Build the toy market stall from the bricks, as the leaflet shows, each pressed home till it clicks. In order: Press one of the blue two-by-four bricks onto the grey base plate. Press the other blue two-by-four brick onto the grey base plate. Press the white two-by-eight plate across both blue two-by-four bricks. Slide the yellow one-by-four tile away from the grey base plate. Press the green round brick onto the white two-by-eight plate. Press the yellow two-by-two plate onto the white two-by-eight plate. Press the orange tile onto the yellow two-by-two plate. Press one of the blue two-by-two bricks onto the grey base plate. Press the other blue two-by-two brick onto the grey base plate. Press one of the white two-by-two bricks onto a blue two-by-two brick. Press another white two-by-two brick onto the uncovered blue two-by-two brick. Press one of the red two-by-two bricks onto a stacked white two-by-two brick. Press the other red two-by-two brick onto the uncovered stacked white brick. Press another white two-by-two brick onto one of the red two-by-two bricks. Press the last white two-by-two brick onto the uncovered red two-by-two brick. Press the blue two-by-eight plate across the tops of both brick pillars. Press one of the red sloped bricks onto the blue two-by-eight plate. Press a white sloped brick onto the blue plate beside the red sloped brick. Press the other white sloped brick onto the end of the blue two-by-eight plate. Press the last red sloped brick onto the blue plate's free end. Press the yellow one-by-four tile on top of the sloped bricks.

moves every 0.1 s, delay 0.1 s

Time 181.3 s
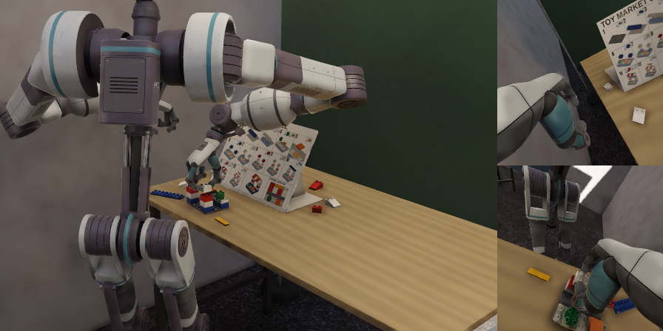C519 R464687738509599492417503444013t525534633i526581635m509556579e577597721 L418665834507599489426498433024t524473633i525412635m509445592e311627747

hold
R502501498499500502500
R503503497498500503500
R503505498
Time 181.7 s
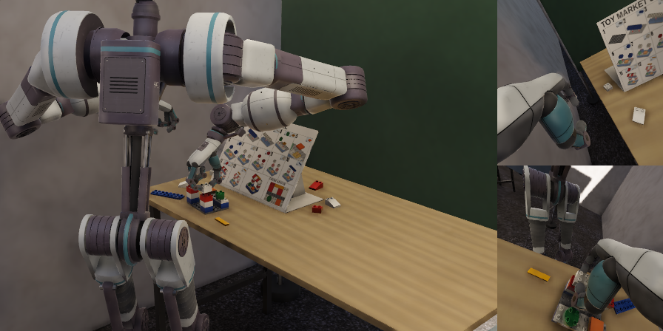C519 R464687737507599491417501444013t525534633i526581635m509556579e577597720 L418665834507599489426498433024t524473633i525412635m509445592e311627747

R501505499
R500504500
R500504500
R500505500
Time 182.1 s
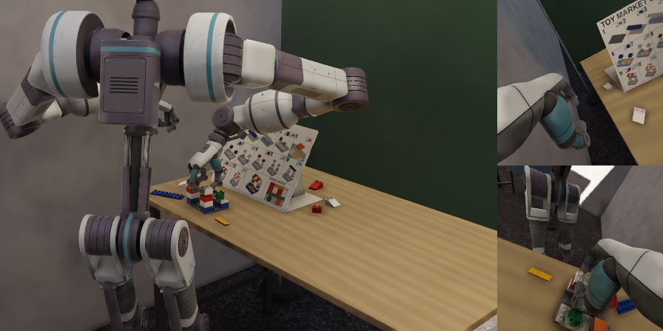C519 R465689737507599490417500444013t525534633i526581635m509556579e578599719 L418665834507599489426497433024t524473633i525412635m509445592e311627747

R500507500
R500509500
R500511500
hold
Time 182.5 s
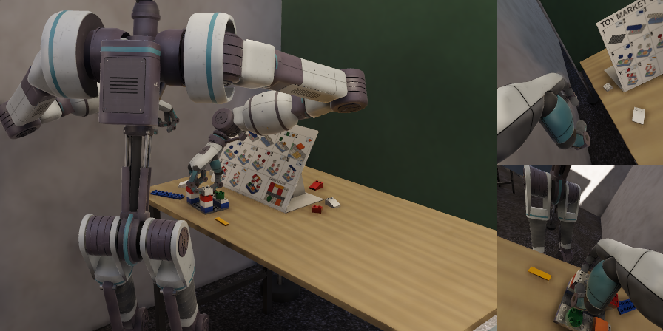C519 R465690737506599490417500444014t525534633i526580634m509556579e578599719 L418665833507599489426498433024t524473633i525412635m509445592e311627747

Rt500512496i502489497
hold
hold
R502500500
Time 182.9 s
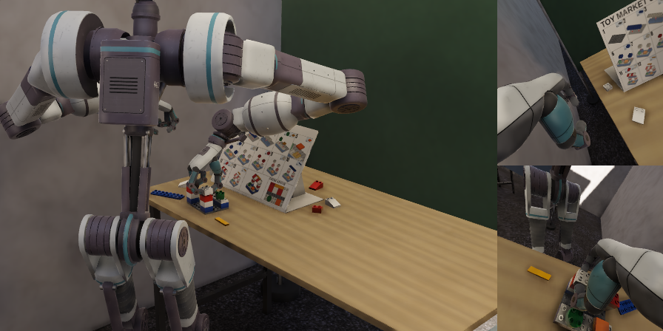C519 R464691737506599490417499444014t525533634i527579633m509556579e577600719 L418665833507599489426498433024t524473633i525412635m509445592e311628747

R502494500
R501493500
R499494499
R499499499t502513494
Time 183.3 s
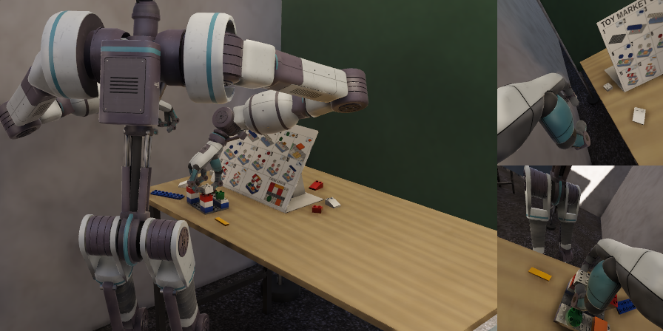C519 R465689737506599490417500444014t524533634i527580635m509556579e578599719 L418665834507599489426498433024t524473633i525412635m509445592e311628747

R500503500
R500506500
R500507500
R500507500
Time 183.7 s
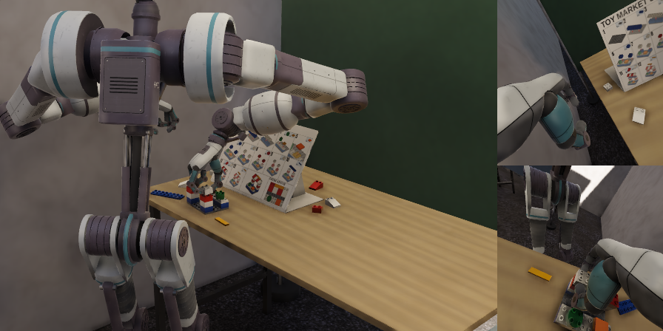C519 R465690736507599490417500444014t524533634i527580635m509556579e578600719 L418665834507599489426498433024t524473633i525412635m509445592e311627747

R500507500e499500501
Re499500502
hold
hold
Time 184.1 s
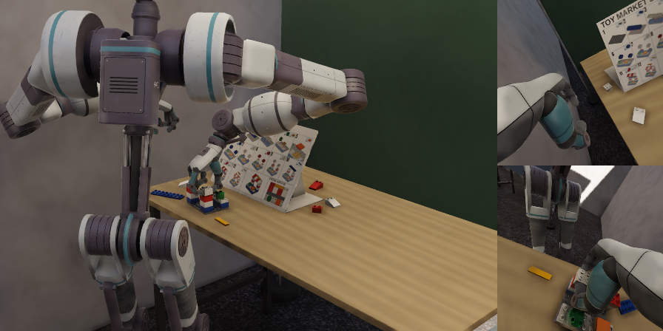C519 R465692737506599490417500444013t525534633i527580635m509556579e577600719 L418665833507599489426498433024t524473633i525412635m509445592e311627747

hold
R501502500
R500500500t501509497i501491497
R500500500t500503499i500497499
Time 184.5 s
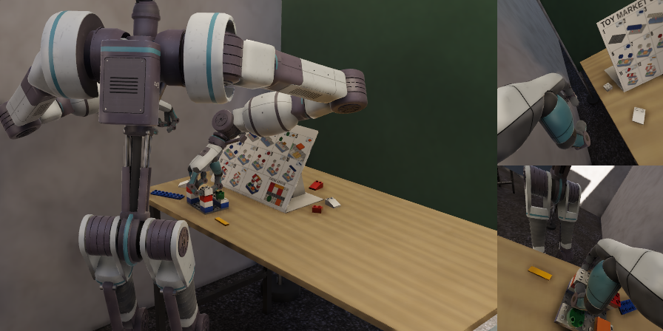C519 R465692737506599490417499444013t525534633i526580635m509556579e577600719 L418665834507599489426498433024t524473633i525412635m509445592e311628747

R500500500t500499500i500500499
Ri500501500
Rt500499500
Rt500499500i500501500
Rt500497500i500502499
Rt500497500
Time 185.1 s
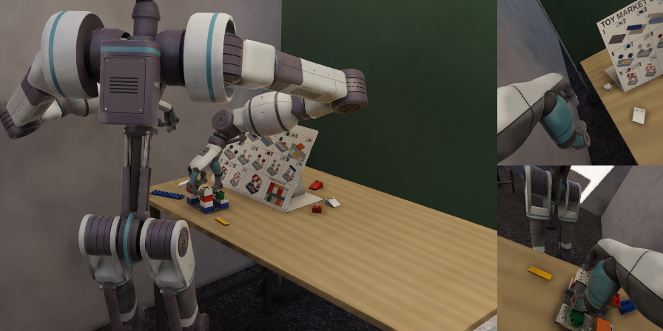C519 R465691736507599490417500444016t525533633i526583635m509556579e577600719 L418665834507599489426498433024t524473633i525412635m509445592e311627747

hold
Rt500501500i500501501m500499506
Rt500501500m500500507
Ri499501501m500500507
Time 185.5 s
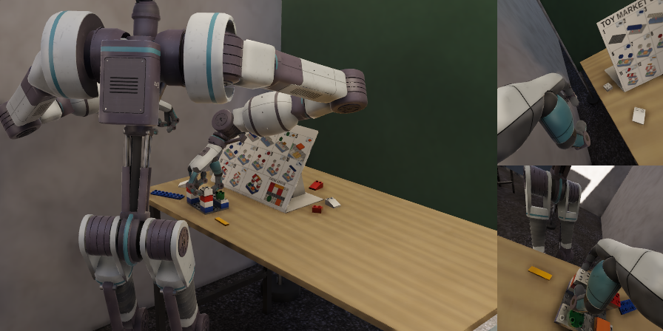C519 R465691737507599490417500444019t525530633i526585634m509555580e577600719 L418665834507599489426498433024t524473633i525412635m509445592e311628747

R500497500m500500507
R500487500m500499506
R500478500t499502500i500498500m500500505
R500482500t500505500i501495500m500500503
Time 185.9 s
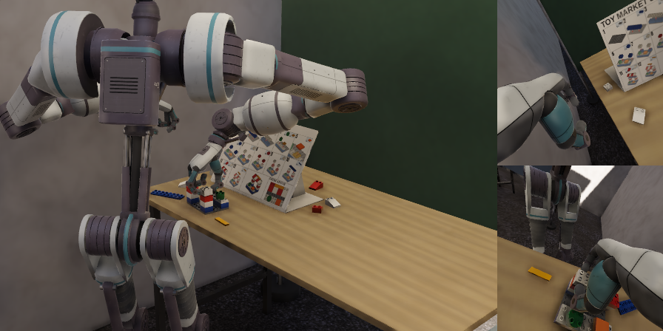C519 R465689737506599490417500444019t525531633i525585635m509554590e578599719 L418665834507599489426497433024t524473633i525412635m509445592e311628747

R499493499t500505500i501495500
Ri501495500
R499500501500500499500i501495500
Rt499501500i500495500
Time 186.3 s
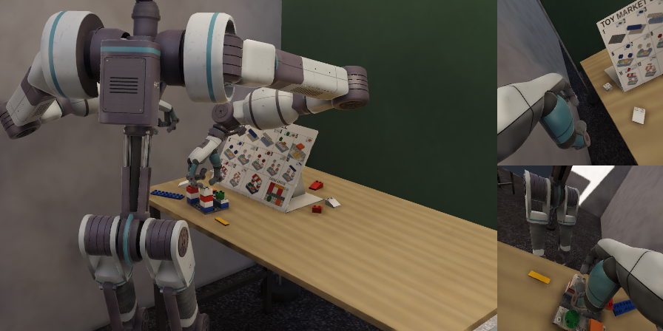C519 R465685736507599490417500444011t525536633i526580635m509554593e579597719 L418665833507599489426497433024t524473633i525412635m509445592e311628747

Rt499502500i500495500
R500501499t500503500i500495500
R500501500501500499500t500503500i500495500
R500501500t500504500i500495500
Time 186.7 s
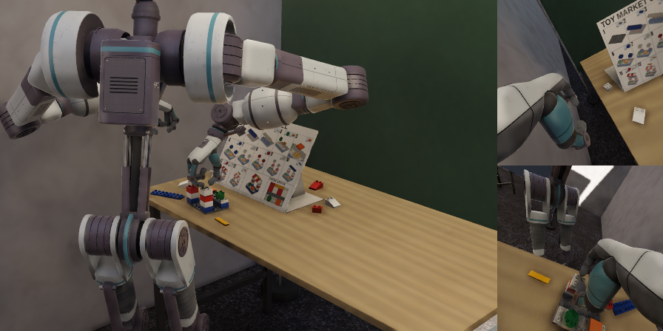C519 R464685737508599490417501444006t524538633i527574636m509554593e578597719 L418665834507599489426498433024t524473633i525412635m509445592e311628747

Rt500504500i501495500
Rt500504500i501495500
R500501500t500504500
R500503500t500505500i500498500
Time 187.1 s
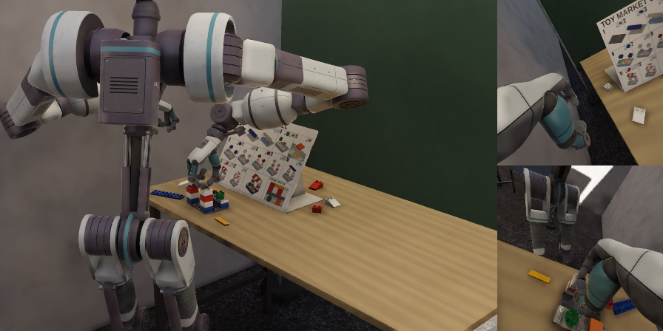C519 R464685737508599491417502444000t524542633i528567636m509554593e578597720 L418665834507599489426498433024t524473633i525412635m509445592e311628747

R500506500t500505500
R500507500t500505500
R500508500t500504500e499501502
R501510499t500499500
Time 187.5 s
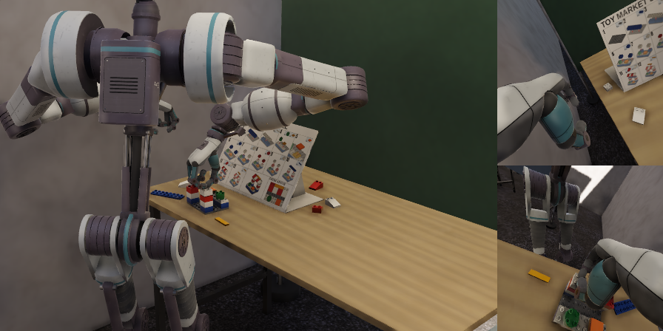C519 R464686737508599491417502444000t524548633i528565635m509554593e578598720 L418665834507599489426498433024t524473633i525412635m509445592e311627747

R501511499t501503498i501495498m500500498
Rt501507496i501492496m500499496
Rt502511495i502489495
R502509500t502511496i502490496m500500496
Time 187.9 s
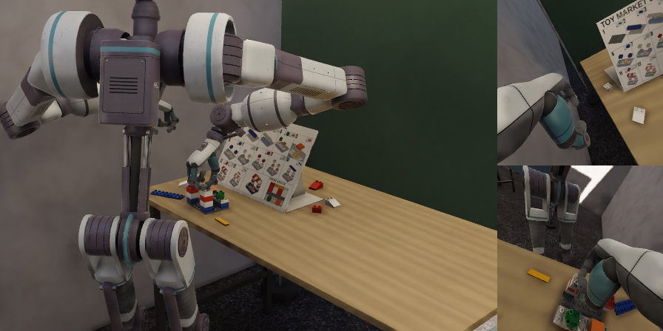C519 R464687737508599491417502444000t524548631i528564633m509554591e577598720 L418665833507599489426498433024t524473633i525412635m509445592e311628747

Rm500500496
R502508500t502512495i502490495m500500496 L500499501
R502502500t502513495i502489495m500500496 L501495501
R502496500m500500496 L503492501
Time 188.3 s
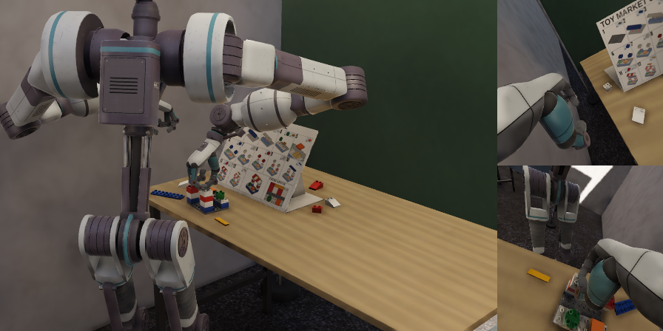C519 R464687737508599492417502444000t524548631i528563633m509554586e578598720 L418665833507599489426497433024t524473633i525412635m509445592e311628747

R502490500t502513494i502488494m500500496 L513494501500499500500
R504485499500501500500t502513493i502489493 L525502501
R516484496500504500500t501506497i500497496m500500501 L534515500500498500500
R531484493500507500500t500491500i498513501m500500508e525481467 L539525500500497500500
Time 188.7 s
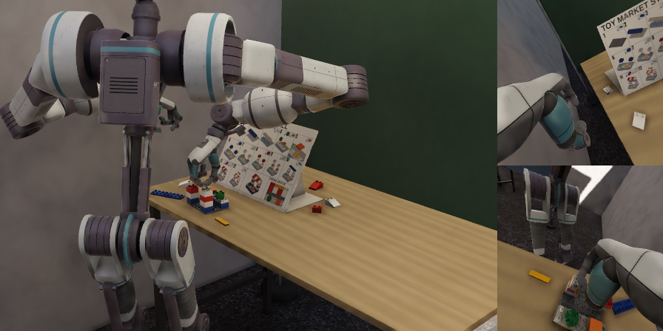C519 R465683737509599491417502444000t524549632i529563634m509554581e579596719 L423664834507599489426498433024t524473633i525412635m509445592e315629749

R546488491500510500500t501481501i497523502m500502509e533479451 L541531500501497500500
R554493489500511500500t501481502i498519501m500501508e534479441 L542531500501497500500
R557499487499512500500t500487502i498514500m500500505e531482437 L541535499500497500500
R557499488500512500500t500494500e526481436 L540533500501497500500
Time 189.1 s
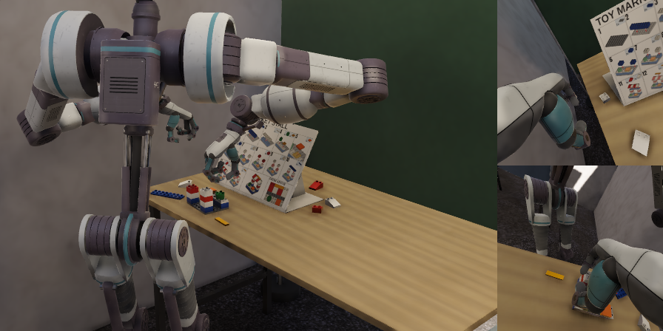C519 R482679733507599490410502456015t524534633i526583635m509555590e591588700 L440676834507599489429497430024t524473633i525412635m509445592e327636752

R557500488500512500500e521481436 L539534501501497500500
R557500488500512499500e516481438 L539532500501497500500
R558500488499512499500e512481441 L535527500501497500500
R558500487499512500500e508482443 L528524500
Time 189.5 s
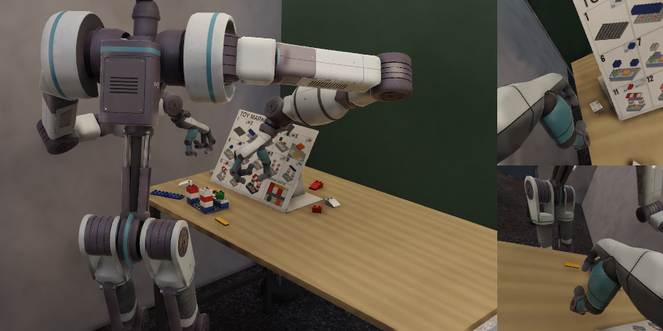C519 R506678728505599490404502473023t524528633i525589635m509554593e601580673 L457689834508599489432497427024t524473633i525412635m509445592e342643753

R557500488500512500500e505481446 L519517500501499500500
R556500488500512499500 L511509501501499500500
R556500488499512499500 L504505500
R557500487499512499500
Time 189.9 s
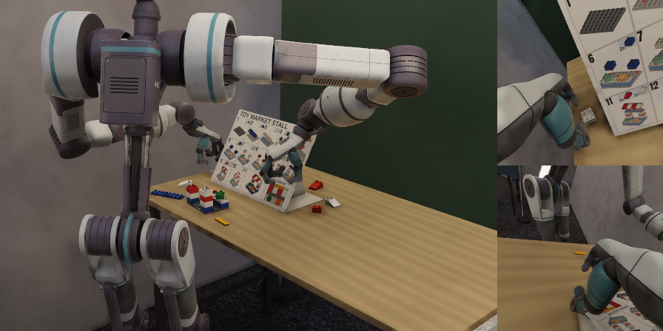C519 R531678723503599489400502490023t524528633i525589635m509554593e603572649 L466696834507599490434497425024t524473633i525412635m509445592e350647753

R557500488500512499500
R553500489500511499500
R534500493500507500500
hold
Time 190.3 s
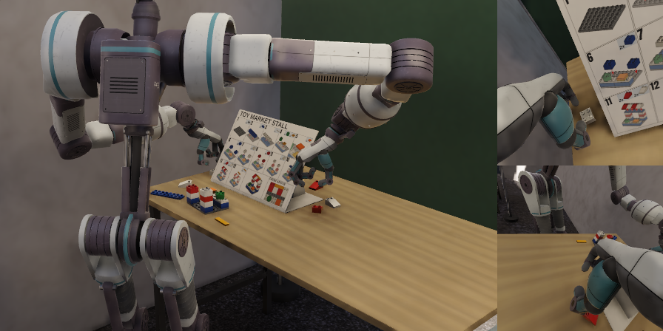C519 R554678717501599488400502508023t524528633i525589635m509554593e602566634 L466697834507599490434498425024t524473633i525412635m509445592e351647753

R500500501
hold
hold
hold
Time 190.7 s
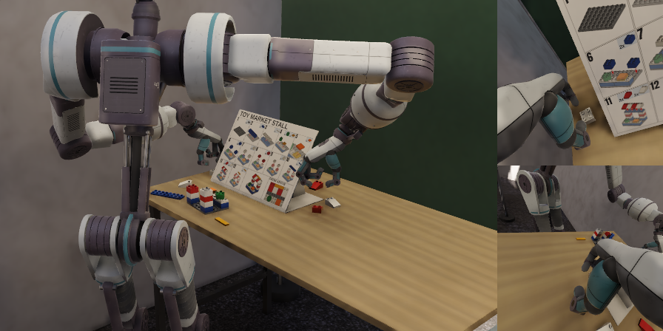C519 R557678717500599488401502510023t524528633i525589635m509554593e601565632 L466697834507599490434498425024t524473633i525412635m509445592e351647753

R517500496500503499500 L503504499
R533500493500506500500 L505509499
R532500493500506500500 L507517499
R520500496 L507521499t500498500i500501500
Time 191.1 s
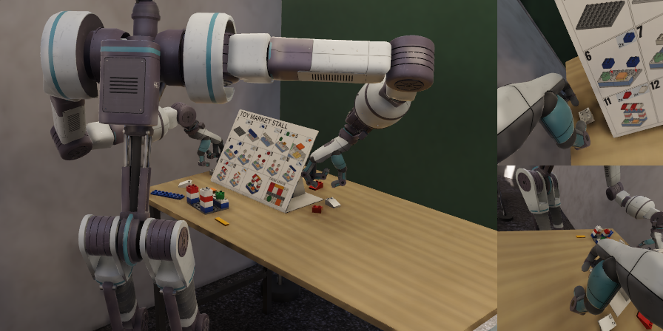C519 R564678715501599488401502514023t524528633i525589635m509554593e601564629 L467699834508599490434498425024t524473633i525412635m509445592e352648753

R509500498 L504521499t500495500i500505500
R503500500 L501514500
L499507500t500496500i500505500
Li500505500
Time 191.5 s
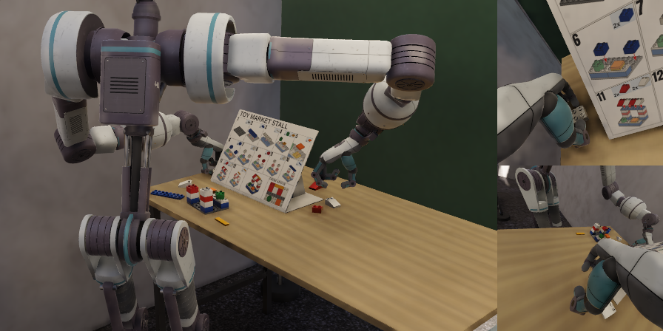C519 R570678714500599488401502517023t524528633i525589635m509554593e600563628 L469706833507599490434497425019t524470633i525414635m509445592e355650751

L500500500
Lt500501499i500501499
Lt501496498i501505498m500500497
Lt501490496i501509496m500501496
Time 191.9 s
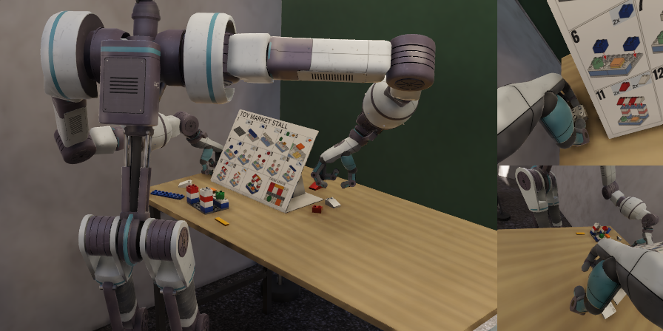C519 R570678714500599488401502517023t524528633i525589635m509554593e600563628 L469707833507599490434498425016t524468633i526419635m509445592e355650751

Lt501489497i502510496m500500496
Lt501488497i502512496m500500496
Lm500500496
Lm500500496
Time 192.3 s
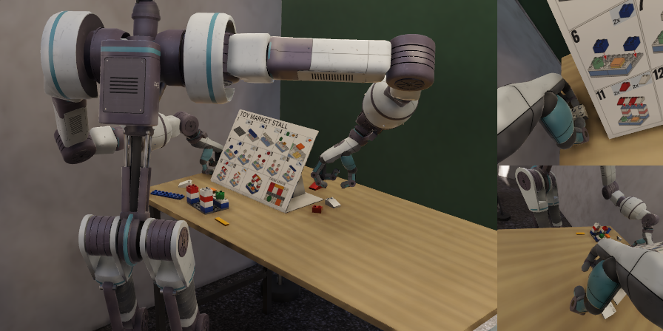C519 R569678714500599488401502517023t524528633i525589635m509554593e600563628 L469707833507599490434498425013t524466633i526419635m509446588e355650751

Lm500500496
hold
L500499500m500500496
L499494500
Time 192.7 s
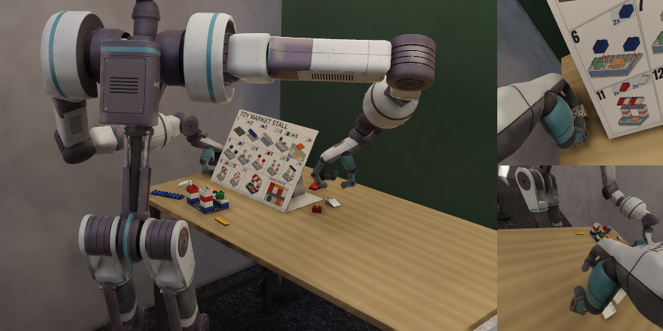C519 R569678714500599488401502517023t524528633i525589635m509554593e600563628 L469707833507599490434498425013t524466633i526420635m509446583e355650751

L497489498
L487483493500501500500t501489496i502513494m500499498
L475480486500502500500
L461482480500503500500
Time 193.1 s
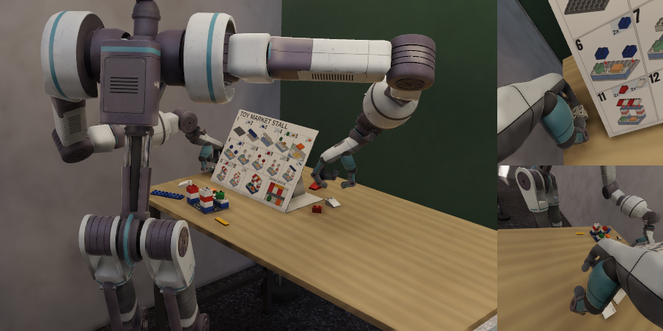C519 R570678714500599488401502517023t524528633i525589635m509554593e600563628 L467703832507599490433498426013t524466633i526420635m509445579e351649751

L454486476499503500500e449491484
L450490474499503500500
L449491473499504500500
L449494472499504500500
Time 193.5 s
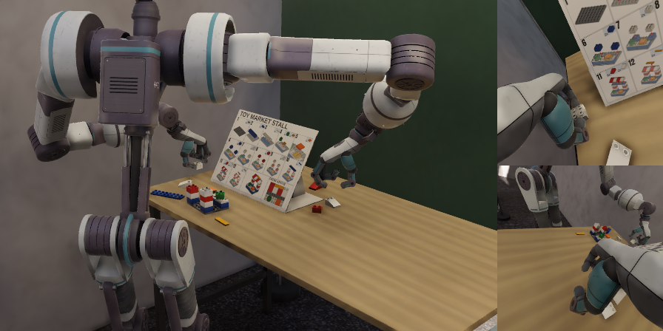C519 R569678714500599488401502517023t524528633i525589635m509554593e600563628 L449696823507599491431498428013t524466633i526420635m509445578e332646745

L450492472499504500500
L455491467499504500500
L462491461499504500500
L480491454499504500500
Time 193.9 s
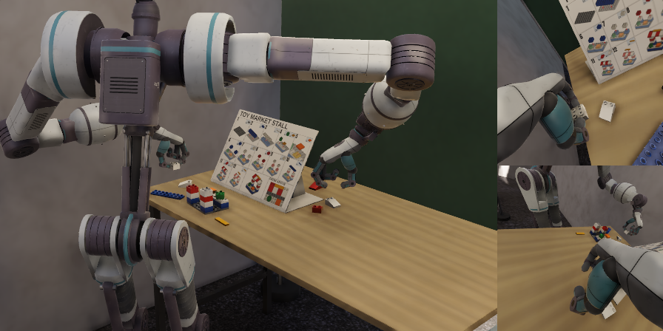C519 R569678714500599488401502517023t524528633i525589635m509554593e600563628 L428692811507599491427499432013t524466633i526420635m509445578e310640734

L500490450499504500500
L519491449498504501500e496502492
L531492452499504501500e508509499
L536492456499504500500
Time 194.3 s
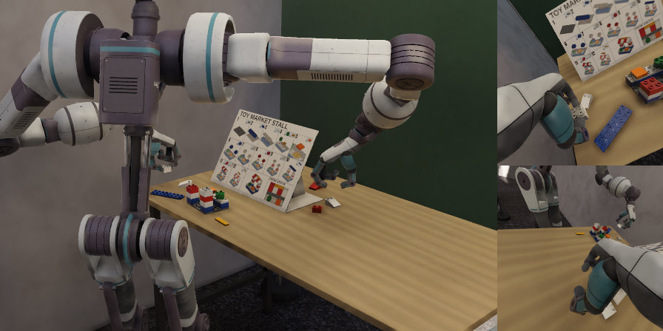C519 R569678714500599488401502517023t524528633i525589635m509554593e600563628 L426688791506599490423498436013t524466633i526420635m509445578e301637726

L536493456499504500500
L535492456499503500500
L535494456499503500500
L532497461500504500500
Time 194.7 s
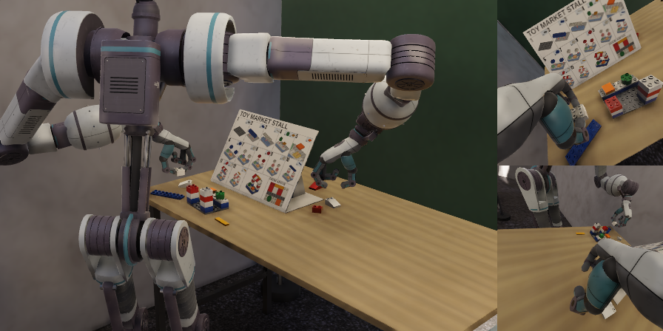C519 R569678714500599488401502517023t524528633i525589635m509554593e600563628 L441685772505599489420498440013t524466633i526420635m509445578e309644726

L527501467
L518505479499502500500
L509508490499501500500
L502507498
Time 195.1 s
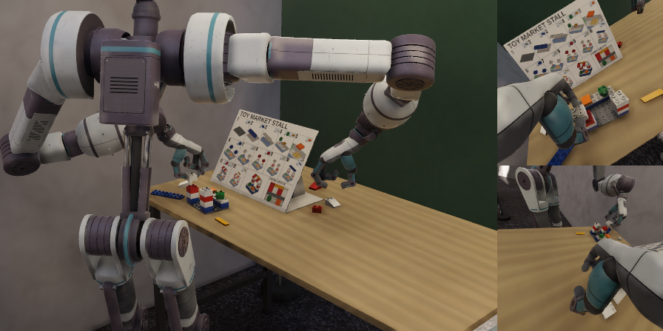C519 R570678714500599488401502517023t524528633i525589635m509554593e600563628 L452685758505599489418497443013t524466633i526420635m509445578e317652725

hold
hold
hold
hold
hold
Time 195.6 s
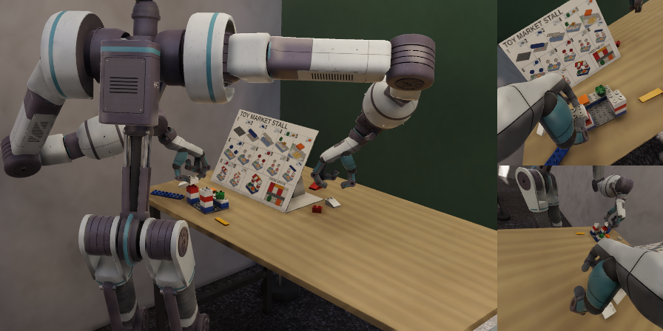C519 R569678714500599488401502517023t524528633i525589635m509554593e600563628 L453687757505599488417497444013t524466633i526420635m509445578e318653724

hold
L499503501501499498500
L499506502502499497500
L499506501502499498500
L500505500
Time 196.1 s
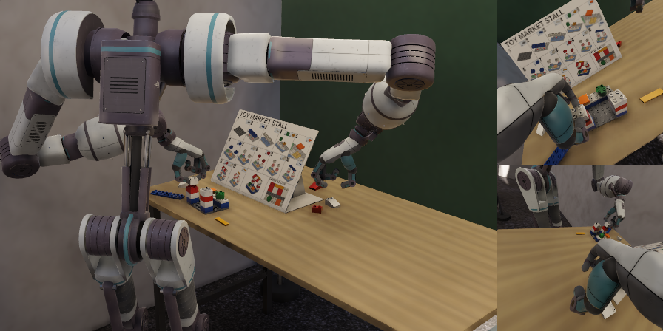C519 R569678714500599488401502517023t524528633i525589635m509554593e600563628 L453688757507599490418500443013t524466633i526420635m509445578e316653722

L500505500
L501505500
L500505500
L500506500
